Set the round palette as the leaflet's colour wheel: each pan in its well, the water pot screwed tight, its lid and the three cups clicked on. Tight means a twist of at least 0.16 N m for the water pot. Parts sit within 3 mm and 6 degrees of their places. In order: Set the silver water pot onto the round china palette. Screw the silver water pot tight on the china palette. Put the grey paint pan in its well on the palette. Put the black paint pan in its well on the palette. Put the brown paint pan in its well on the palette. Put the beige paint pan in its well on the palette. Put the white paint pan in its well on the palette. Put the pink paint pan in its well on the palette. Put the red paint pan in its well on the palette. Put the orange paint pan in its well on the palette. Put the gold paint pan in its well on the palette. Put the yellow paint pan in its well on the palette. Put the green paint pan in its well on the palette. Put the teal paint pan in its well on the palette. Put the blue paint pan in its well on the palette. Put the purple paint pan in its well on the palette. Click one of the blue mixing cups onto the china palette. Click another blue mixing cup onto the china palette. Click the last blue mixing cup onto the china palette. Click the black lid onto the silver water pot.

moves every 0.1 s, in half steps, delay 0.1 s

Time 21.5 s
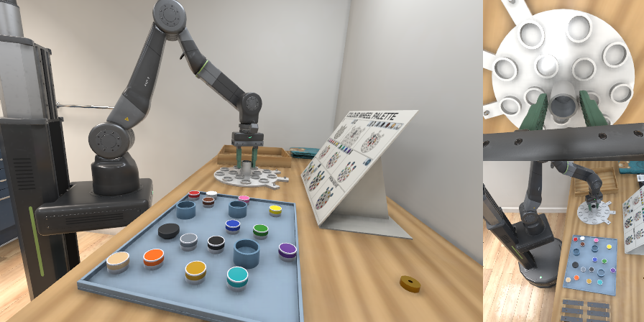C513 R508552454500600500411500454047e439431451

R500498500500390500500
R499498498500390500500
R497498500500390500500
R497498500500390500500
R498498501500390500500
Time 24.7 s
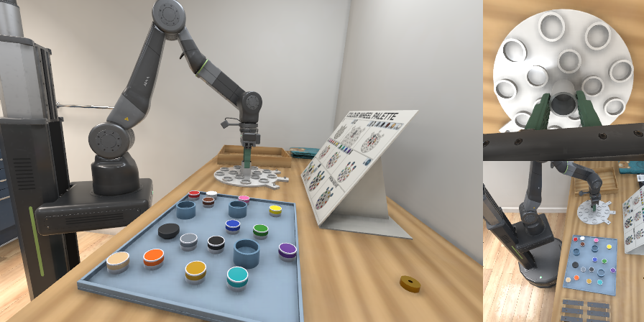C513 R508551454500600500498500600037e439431451

R497500500500556500500
R497500500500582500500
R497500500500600500500
R497500500500608500500
R497500500500610500500
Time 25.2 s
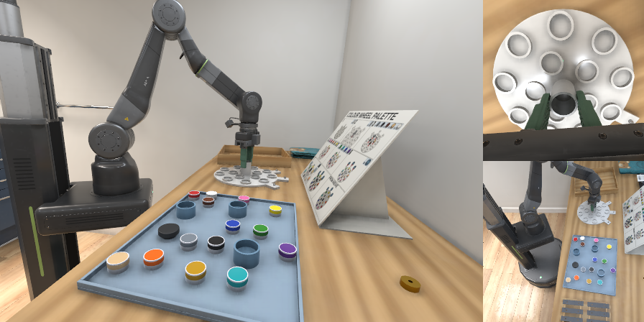C513 R508552454500600500565500576037e439431451

R498502501500610500500
R498502501500610500500
R498502501500610500500
R500502500500610500500
R500502500502610499500
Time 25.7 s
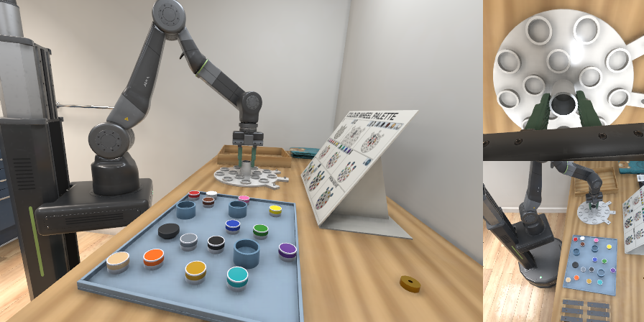C513 R508552454500600500599500485037e439431451

R500502500502610499500
R500502500500610500500
R500502500500610500500
R500502500500610500500
R500504500500610500500
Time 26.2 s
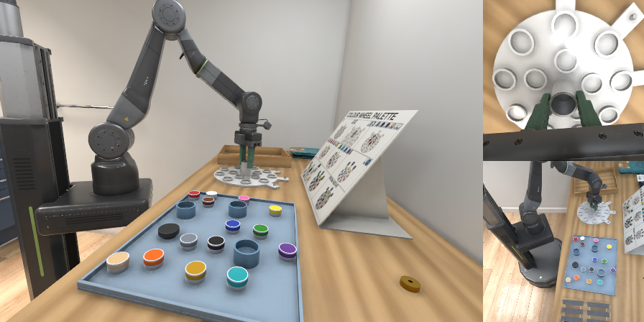C513 R508552454500600500539500408037e439431451

R500504500502610499500
R500504500502610499500
R500504500500610500500
R500504500500610500500
R500504500502610499500
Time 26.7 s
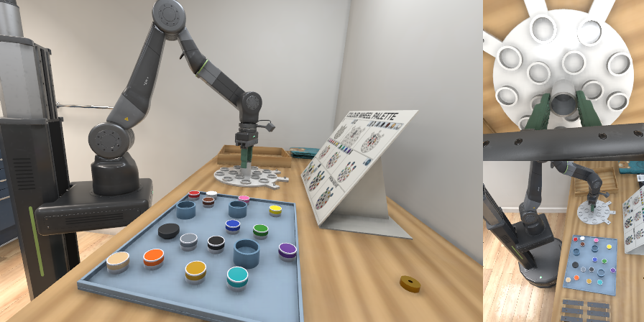C513 R508552454500600500443500418037e439431451

R500504500502610499500
R500504500500610500500
R499504498500608500500
R499504498502592499500
R499504498500572500500
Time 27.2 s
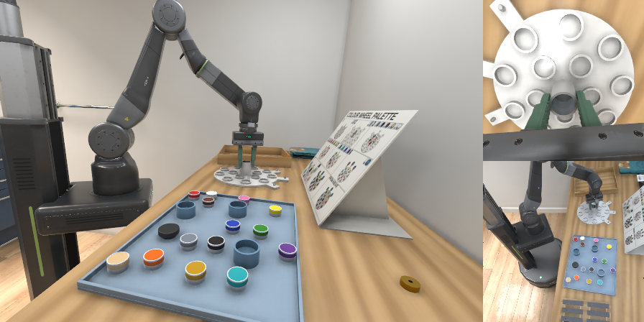C513 R508552454500600500400500507037e439431451

R499504498500542500500
hold
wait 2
R499504498500500500514
R499504498500500500510
hold
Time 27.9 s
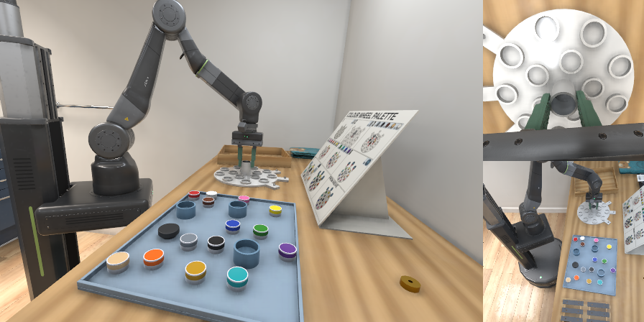C513 R508552454500600500402500519037e439431451

hold
R500500500499484498500
R498498501499458498500
R498498501500430500500
R497498500500408500500
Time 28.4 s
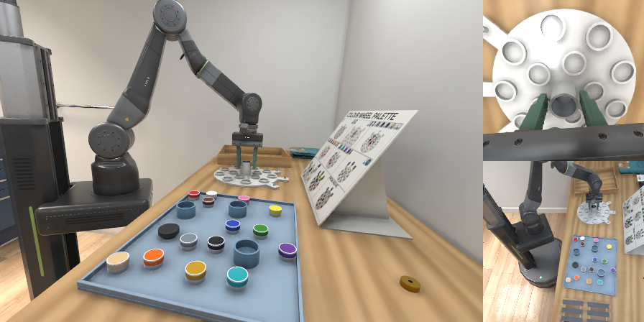C513 R508552454500600500400500499047e439431452

R499498498500394500500
R497498500500390500500
R500498500500390500500
R498498501500390500500
R497498500500390500500
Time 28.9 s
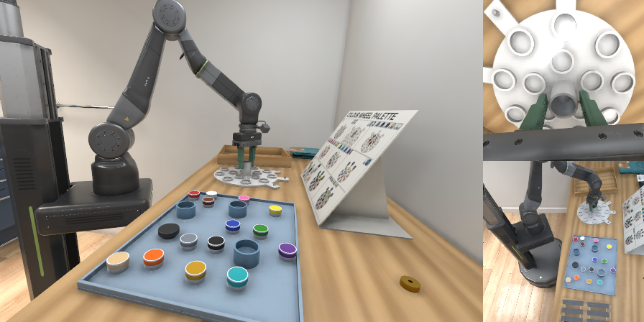C513 R508552454500600500445500417047e439431451

R497498500500390500500
R499498498500390500500
R500498500499390498500
R498498501499390498500
R497498500498390501500
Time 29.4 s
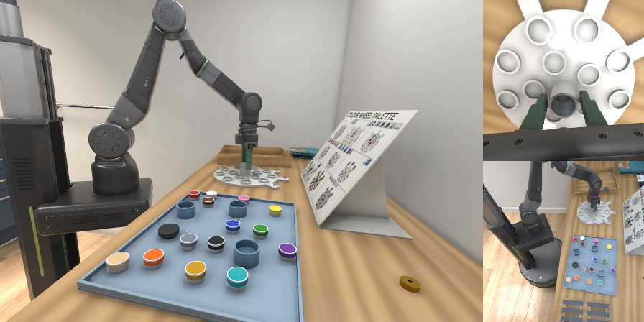C513 R508552454501600500542500409047e439431451

R497498500498392501500
R499498498500392500500
R497498500500390500500
R499498498500390500500
R498498501500390500500
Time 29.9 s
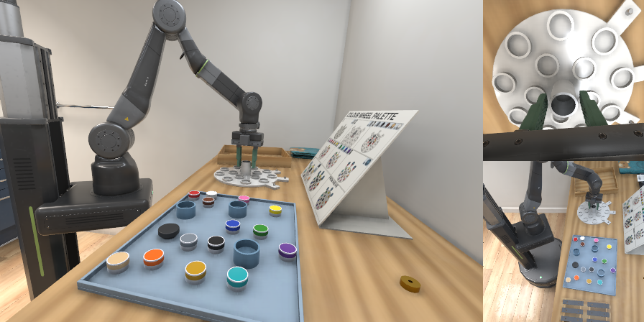C513 R508552454500600500599500487047e439431451

R498498501500390500500
R497498500499390498500
R499498498499390498500
R497498500500390500500
R498498501500390500500
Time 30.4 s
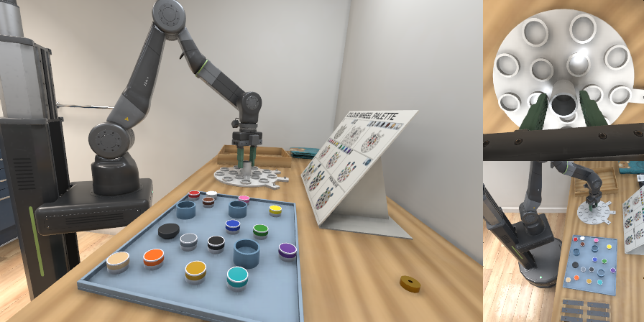C513 R508552454500600500563500578047e439431451

R499498498500400500500
R499498498500416500500
R499498498500444500500
R498500501500474500500
hold
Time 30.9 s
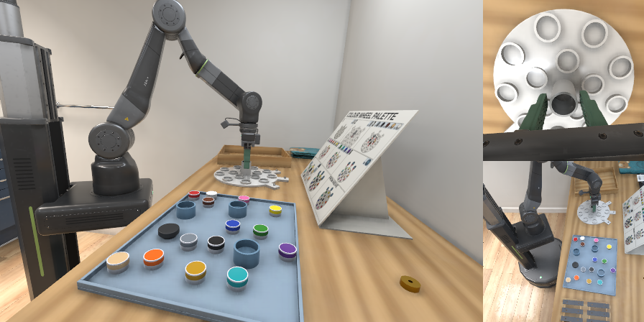C513 R508552454500600500495500600047e439431451

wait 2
R497498500500500500460
R497498500500500500460
R499498498500500500460
hold
R497498500502500499460
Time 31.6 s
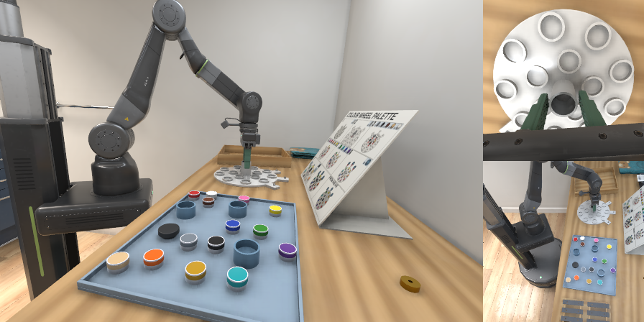C513 R508552454500600500494500600037e439431451

R497498500502500499490
R497500500500516500490
R497500500500542500490
R497500500500568500500
R497500500500588500500
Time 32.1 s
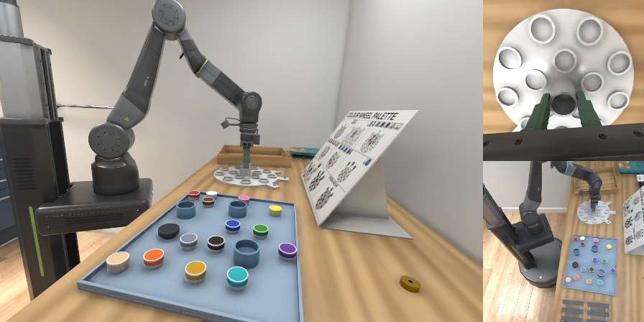C513 R508552454500600500522500598037e439431451

R497500500500598500500
R497500500500600500500
R497500500500600500500
R497500500500602500500
R497500500502602499500
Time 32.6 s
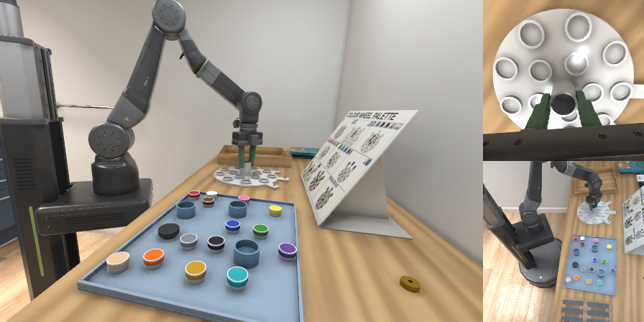C513 R508552454500600500591500542037e439431451

R497500500502602499500
R497500500502602499500
R497502500502602499500
R497502500502602499500
R497502500500602500500
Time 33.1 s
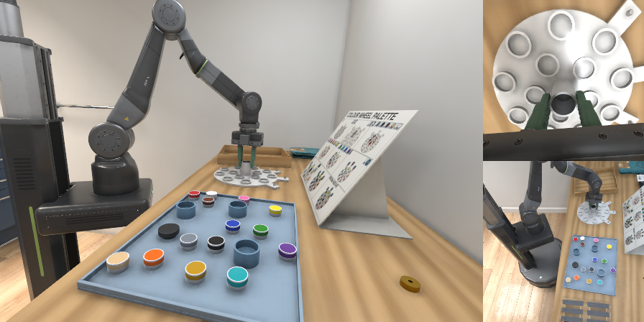C513 R508552454500600500587500451037e439431451

R497502500500600500500
R499502498500600500500
R499502498500602500500
R499502498502602499500
R499502498502602499500
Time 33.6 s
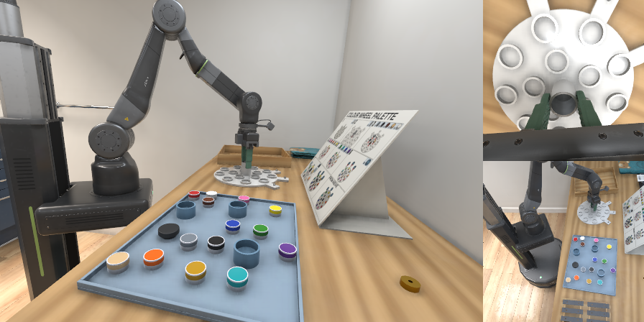C513 R508552454500600500513500401037e439431451

R499502498500602500500
R499502498500602500500
R499502498500602500500
R499502498500602500500
R499504498502602499500
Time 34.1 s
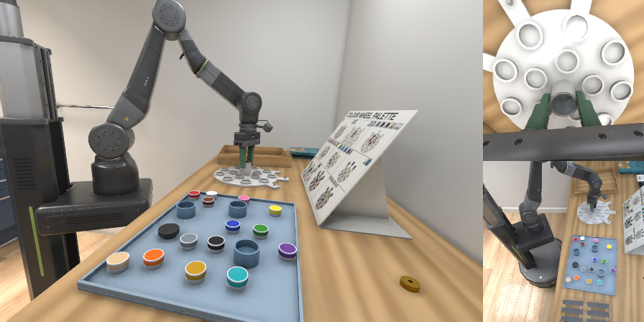C513 R508552454500600500427500431036e439431451

R499504498502594499500
R499504498500580500500
R499504498500568500500
R499504498500560500500
R499504498500552500500
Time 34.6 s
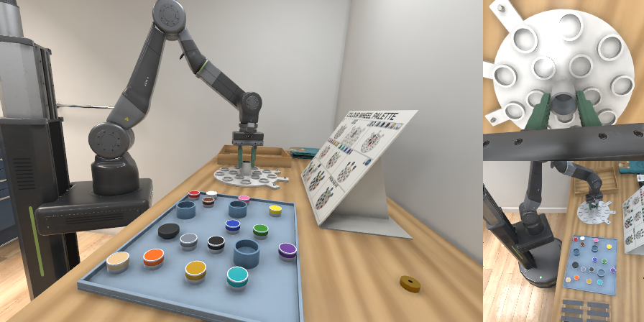C513 R508552454500600500400500501036e439431451

R497502500502544499500
R497502500502532499500
hold
hold
R499502498500502500500
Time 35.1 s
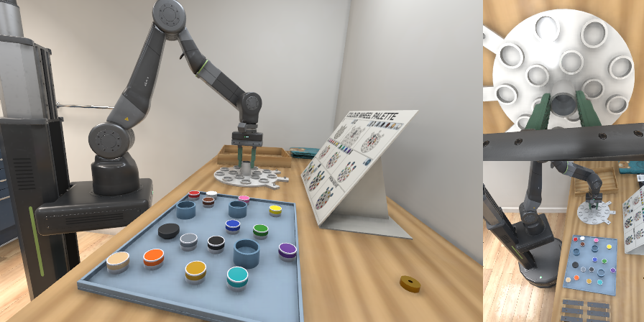C513 R508552454500600500402500519036e439431451

hold
hold
R497502500500514500500
R497502500500524500500
R497502500500520500500
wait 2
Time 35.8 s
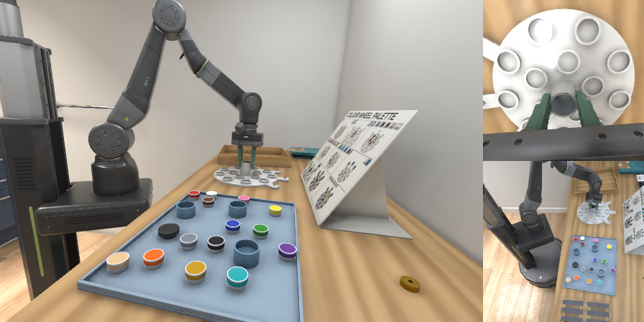C513 R508552454500600500405500530036e439431451

R497502500500514500500
R497502500500528500500
R497502500500534500500
R497502500500532500500
R499502498500520500500
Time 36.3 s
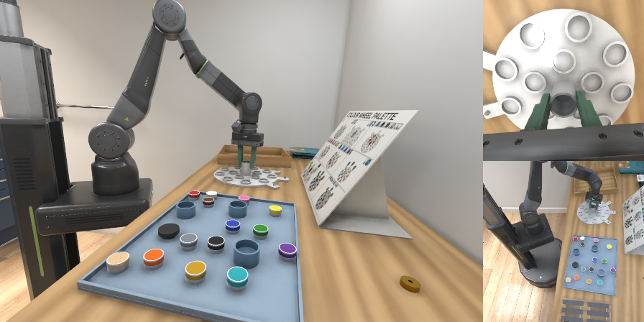C513 R508552454500600500413500549037e439431451

hold
R497500500500504500500
hold
hold
R498500501500518500500
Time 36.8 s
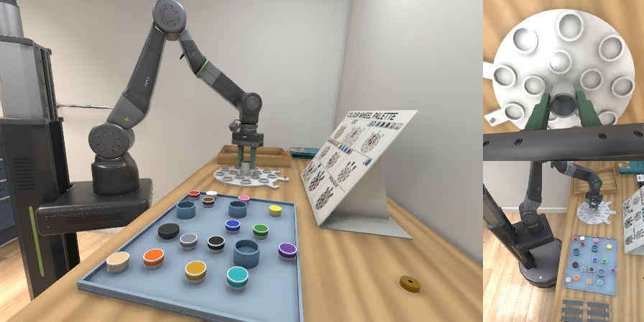C513 R508552454500600500415500552037e439431451

R498500501500534500500
R499500498500542500500
R499500498500540500500
R499500498500526500500
hold
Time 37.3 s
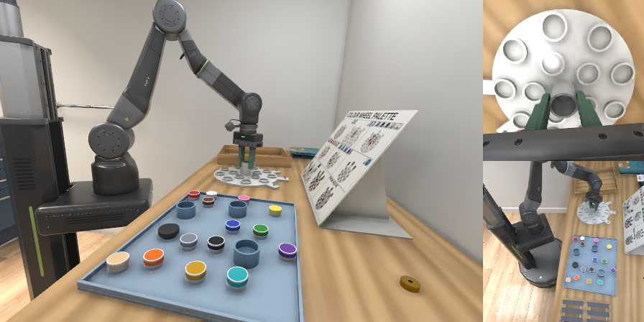C513 R508552454500600500433500574037e439431451

hold
R500500500500500500515
R500500500500500500509
hold
hold
R497496500
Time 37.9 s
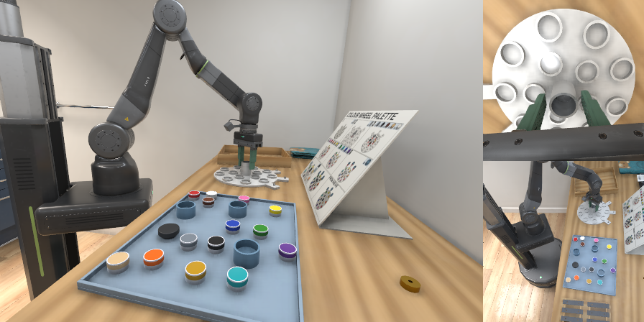C513 R508553454500600500434500575047e440431451

R497478500
R495460494499498498500
R489452463499488498500
R480456429500476500500
R473474404500468500500
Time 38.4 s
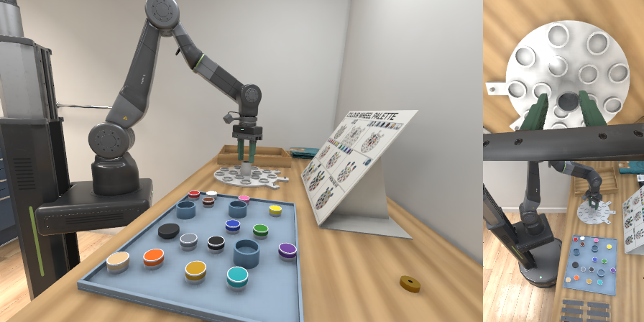C513 R506544446500600500428500569045e433428447

R470492394500464500500
R470502391500462500500
R469506390500462500500
R469508390498462501500
R469508390498462501500
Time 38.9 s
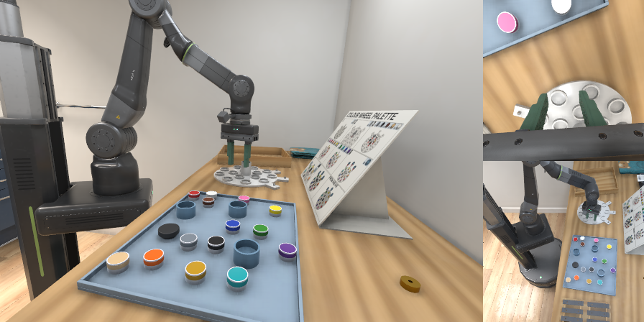C513 R499544417500600501409500541045e430426437

R470508391497462500500
R469508390497462500500
R469508390498462501500
R469506390498462501500
R470506391497462500500
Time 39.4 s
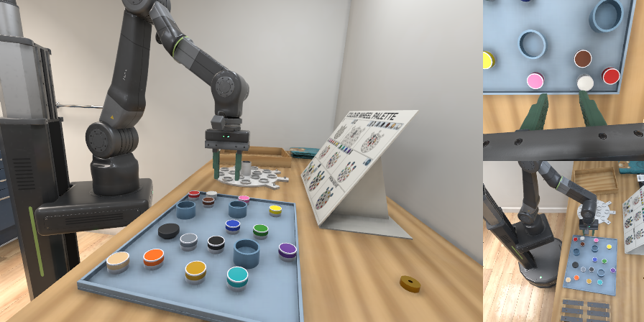C513 R491546388500600501400500507045e431428425

R470508391497464500500
R470508391498464501500
R469508390500462500500
R469506390500462500500
R470508391497462500500
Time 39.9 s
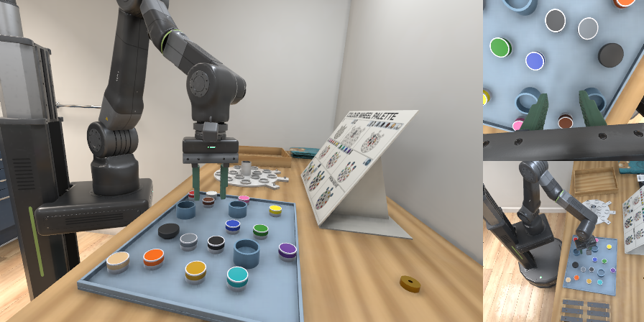C513 R483548358500600501404501472045e434432411

R473514401497464500500
R476520415498470501500
R484524444498480501500
R492524473
R498514494
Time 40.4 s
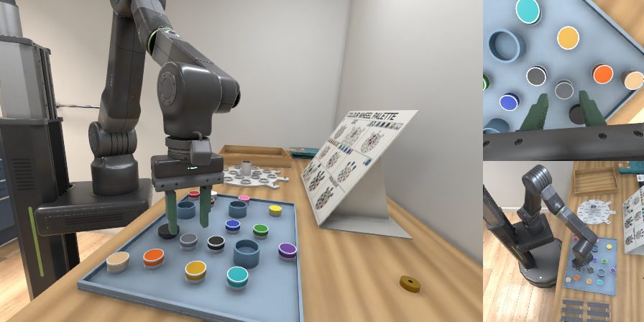C513 R479554339500600500413500451045e437437399

R499504498
hold
hold
R500498503500498500500
hold
R498504501
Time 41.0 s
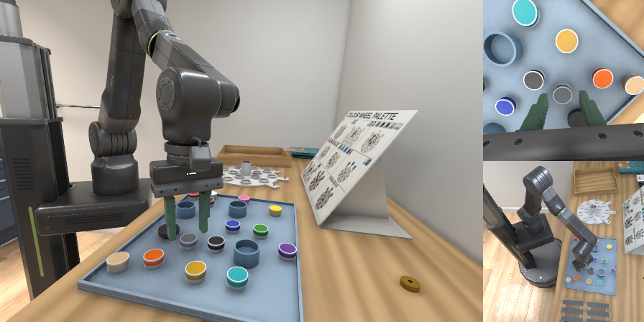C513 R479554339500600500413500451045e437438399

R498514501
R500518503
R500518503
R500512503
hold
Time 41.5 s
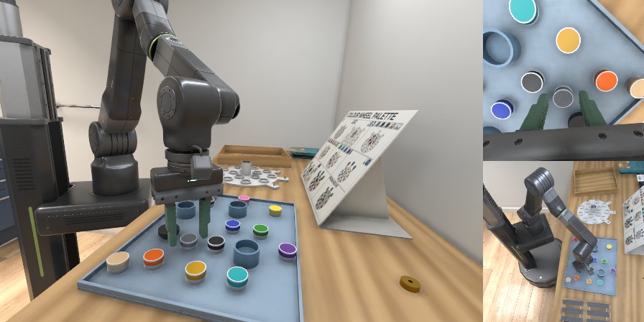C513 R479558339500600500413500451045e439439397

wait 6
R500500503500500500460
R500500503500500500460
R498498501499500498460
R498498501
R498498501500500500460
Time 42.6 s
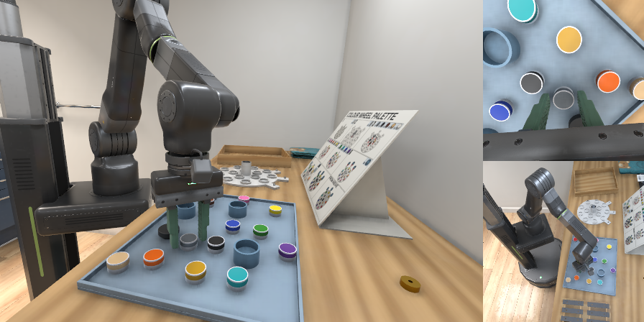C513 R479558339501600500413500451029e439439397

hold
R498490501
R498474501
R498464501
R500464503
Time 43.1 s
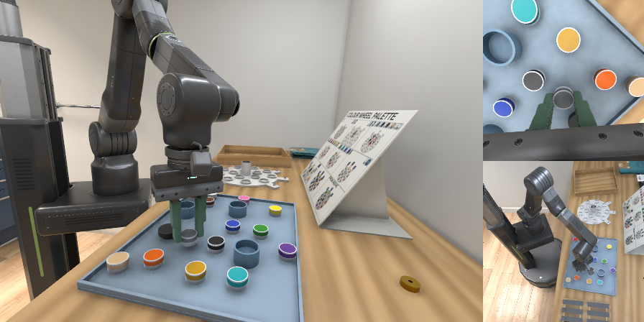C513 R479553339500600500413500451029e437437399

R500474503
hold
hold
hold
hold
R503486513500498500500
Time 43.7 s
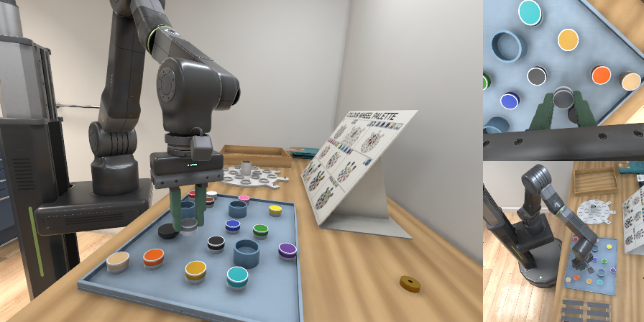C513 R479551339500600500413500451029e436436400

R509474531500494500500
R520470564500488500500
R530476589500484500500
R536482604500480500500
R536486607500478500500
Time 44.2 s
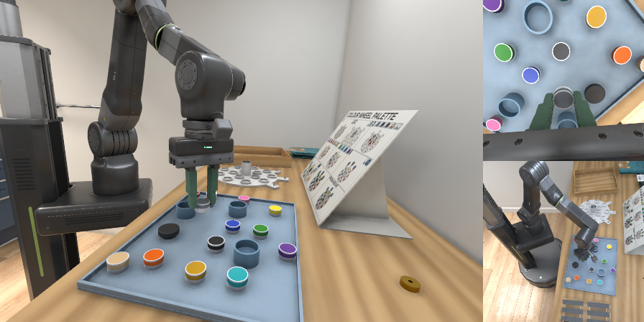C513 R486545360500600500421500439029e433431411

R536488607500478500500
R536488607502480499500
R536488607502480499500
R536486607502480499500
R536488607502480499500
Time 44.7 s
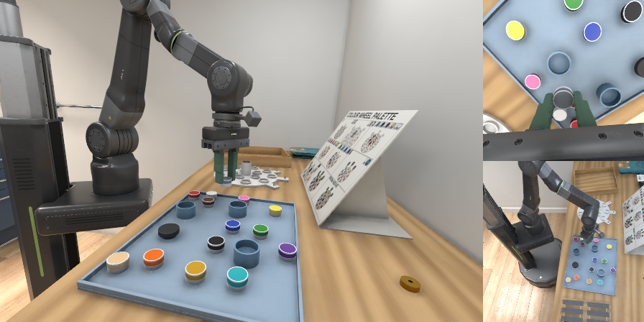C513 R494542385500600500432500427029e431428425

R536488607502478499500
R536488607500478500500
R536488607500480500500
R536488607503480500500
R536488607503478500500
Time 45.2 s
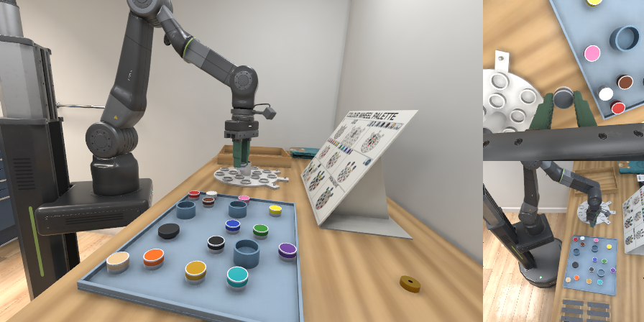C513 R504539414500600500448500415029e431427436

R536488607502478499500
R536490607500480500500
R536494604500480500500
R535502600502480499500
R533510594502482499500
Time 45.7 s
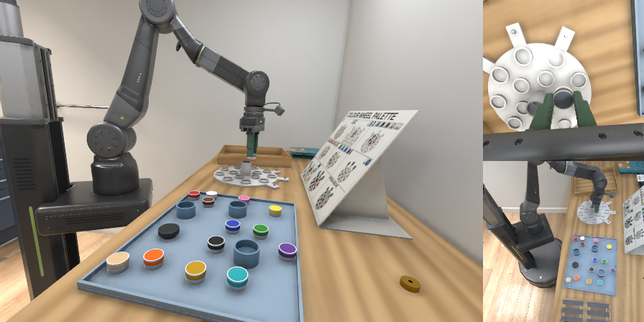C513 R513538442500600499465499406029e435429446

R529520584502484499500
R522532569502486499500
R517540550502490499500
R509542531500494500500
R503540513
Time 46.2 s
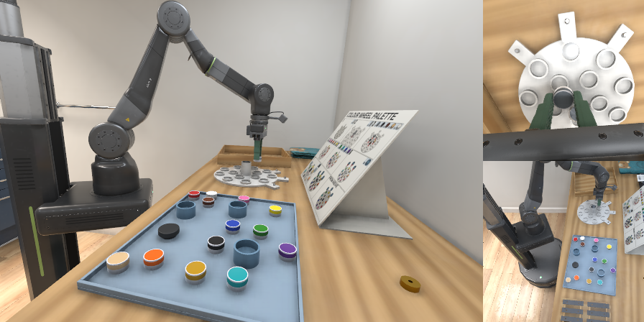C513 R519546458500600499475499403029e444434453

R500538503502498499500
R499534498
R499528498500500500500
R498520501
R497516500
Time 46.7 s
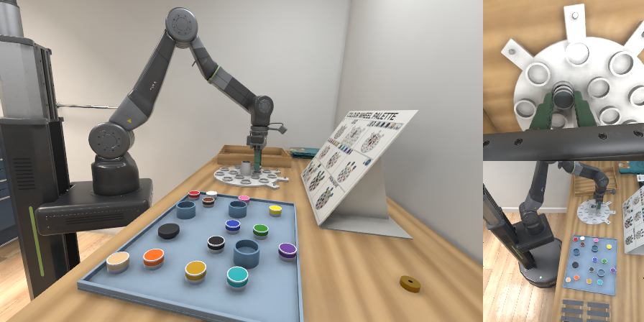C513 R519555459500600500476500403029e448436455

R497514500
R499508498
hold
hold
R499500498500500500515
R499500498500500500510
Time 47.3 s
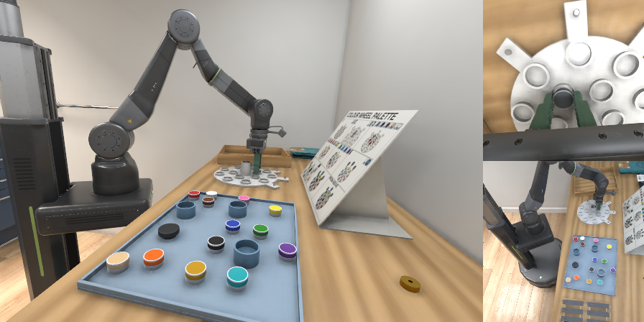C513 R519557459500600500476500403029e449437455

hold
hold
R497488500
R498470497
R493454478500502500500
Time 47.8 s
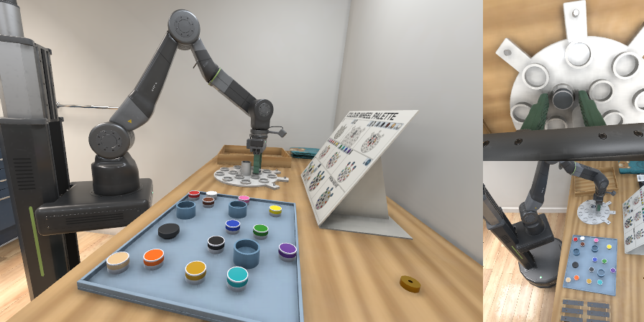C513 R519556459500600500476500403039e448436455

R487442449500504500500
R480446424500504500500
R476462405500506500500
R474482396500506500500
R472494394500506500500
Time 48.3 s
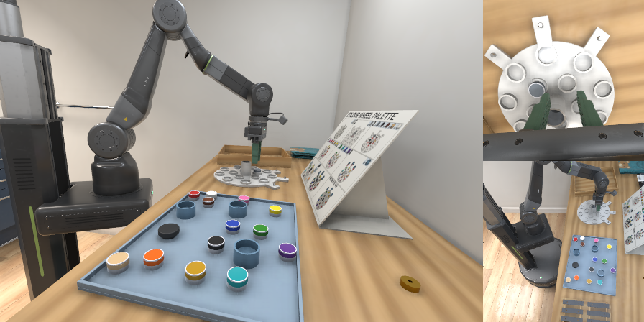C513 R515544441500600500472500404039e440430444

R474500396498506501500
R474504396498506501500
R472506394497506500500
R472506394499508498500
R472506394500508500500
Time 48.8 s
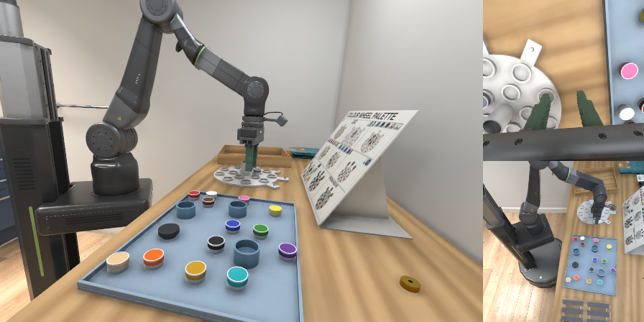C513 R508545410500600500466501406039e438430434

R472506394498506501500
R472506397497506500500
R472504397497506500500
R474504396500506500500
R474504396500506500500
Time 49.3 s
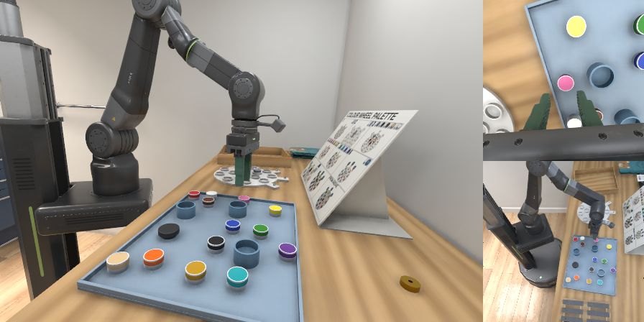C513 R502546384500600500461500408039e439432421

R474506396498508501500
R474504396497506500500
R472506397497506500500
R471506396498506501500
R473510401500506500500
